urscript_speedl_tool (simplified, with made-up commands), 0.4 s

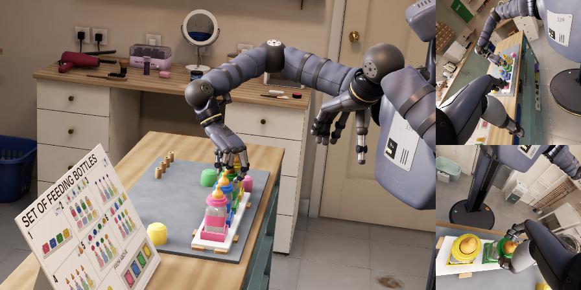R 77 661 1757, 0 100 1, 81 1 -59, 42, tips 15 18 124, 23 75 125, 6 75 125, -9 40 59, -21 40 54. L 285 442 1361, 0 100 0, 36 0 -93, 96, tips 15 12 123, 21 -106 124, 4 -106 125, -13 -107 122, -28 -104 102. Camera 784, 2 32 95, 100 -7 0

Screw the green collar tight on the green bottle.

right: speedl(in_tool([-0.001, -0.001, 0.000, -0.02, 0.01, 1.89]), a=5)
right: rq_move(183)
right: set_thumb([0.000, 0.000, 0.000])
right: set_index([0.000, 0.000, 0.000])
right: set_middle([0.000, 0.000, 0.000])
right: set_ring([-0.001, 0.002, -0.003])
right: set_little([-0.001, 0.004, -0.007])
left: speedl(in_tool([0.000, 0.000, 0.000, 0.00, 0.00, 0.00]), a=5)
left: rq_move(0)
left: set_thumb([0.000, 0.000, 0.000])
left: set_index([0.000, 0.000, 0.000])
left: set_middle([0.000, 0.000, 0.000])
left: set_ring([0.000, 0.000, 0.000])
left: set_little([0.000, 0.000, 0.000])
